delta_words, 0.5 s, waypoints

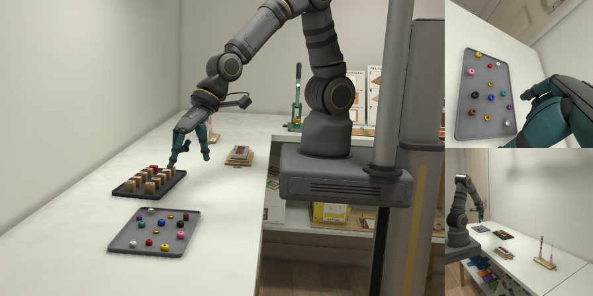R -63 254 955, 0 100 0, -72 0 -69, 60, tips 13 -11 103, 13 88 104, 5 37 63. Base. Camera 1174, 1 23 97, 100 -3 0

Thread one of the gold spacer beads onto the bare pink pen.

R left 30 down 55 near 26 cw 9 close 19t500514494i500486491m500500500 B500500500
